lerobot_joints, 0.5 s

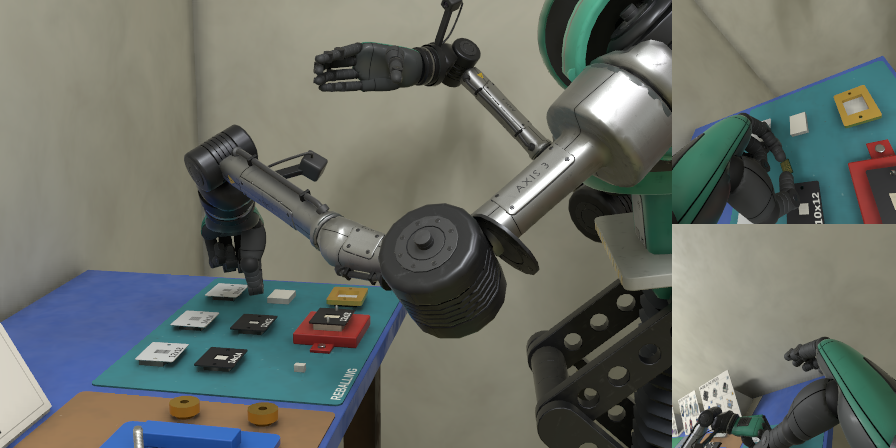R joints -2 21 45 129 -78 72 -148, 399 -293 283, 22 97 -14, 97 -19 17, 96, tips 15 -12 123, 21 106 124, 4 106 125, -13 107 122, -28 104 102. L joints 53 26 -47 90 74 -75 -32, 497 9 35, -10 -4 -99, -22 97 -2, 6, tips 18 -32 106, 18 -61 108, 6 -44 64, -10 -42 58, -22 -41 52. Torso joints 227. Camera 236 1215 420, 13 -96 -24, -99 -13 -1
{"right_j1.pos": -1.9, "right_j2.pos": 21.2, "right_j3.pos": 45.4, "right_j4.pos": 128.5, "right_j5.pos": -77.9, "right_j6.pos": 71.8, "right_j7.pos": -147.5, "right_grip.pos": 100, "right_thumb_x.pos": 14.9, "right_thumb_y.pos": -12.0, "right_thumb_z.pos": 123.1, "right_index_x.pos": 21.1, "right_index_y.pos": 105.6, "right_index_z.pos": 124.2, "right_middle_x.pos": 3.9, "right_middle_y.pos": 106.3, "right_middle_z.pos": 125.3, "right_ring_x.pos": -12.6, "right_ring_y.pos": 106.7, "right_ring_z.pos": 121.6, "right_little_x.pos": -28.1, "right_little_y.pos": 104.4, "right_little_z.pos": 102.2, "left_j1.pos": 52.9, "left_j2.pos": 25.6, "left_j3.pos": -47.3, "left_j4.pos": 90.3, "left_j5.pos": 73.7, "left_j6.pos": -75.1, "left_j7.pos": -31.7, "left_grip.pos": 6, "left_thumb_x.pos": 18.0, "left_thumb_y.pos": -31.9, "left_thumb_z.pos": 106.1, "left_index_x.pos": 18.4, "left_index_y.pos": -60.5, "left_index_z.pos": 108.5, "left_middle_x.pos": 6.5, "left_middle_y.pos": -44.4, "left_middle_z.pos": 64.1, "left_ring_x.pos": -9.9, "left_ring_y.pos": -41.9, "left_ring_z.pos": 57.7, "left_little_x.pos": -21.7, "left_little_y.pos": -41.3, "left_little_z.pos": 52.1, "t1.pos": 226.7}

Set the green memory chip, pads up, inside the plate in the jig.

{"right_j1.pos": -1.9, "right_j2.pos": 21.2, "right_j3.pos": 45.4, "right_j4.pos": 128.6, "right_j5.pos": -77.9, "right_j6.pos": 71.8, "right_j7.pos": -147.5, "right_grip.pos": 100, "right_thumb_x.pos": 14.9, "right_thumb_y.pos": -12.0, "right_thumb_z.pos": 123.1, "right_index_x.pos": 21.1, "right_index_y.pos": 105.6, "right_index_z.pos": 124.3, "right_middle_x.pos": 3.9, "right_middle_y.pos": 106.3, "right_middle_z.pos": 125.3, "right_ring_x.pos": -12.6, "right_ring_y.pos": 106.7, "right_ring_z.pos": 121.6, "right_little_x.pos": -28.1, "right_little_y.pos": 104.3, "right_little_z.pos": 102.2, "left_j1.pos": 43.9, "left_j2.pos": 34.0, "left_j3.pos": -45.6, "left_j4.pos": 109.0, "left_j5.pos": 58.4, "left_j6.pos": -69.7, "left_j7.pos": -3.0, "left_grip.pos": 2, "left_thumb_x.pos": 18.0, "left_thumb_y.pos": -33.4, "left_thumb_z.pos": 105.1, "left_index_x.pos": 18.3, "left_index_y.pos": -57.2, "left_index_z.pos": 106.0, "left_middle_x.pos": 6.5, "left_middle_y.pos": -44.5, "left_middle_z.pos": 64.1, "left_ring_x.pos": -10.0, "left_ring_y.pos": -42.0, "left_ring_z.pos": 57.5, "left_little_x.pos": -21.0, "left_little_y.pos": -40.8, "left_little_z.pos": 52.3, "t1.pos": 226.7}
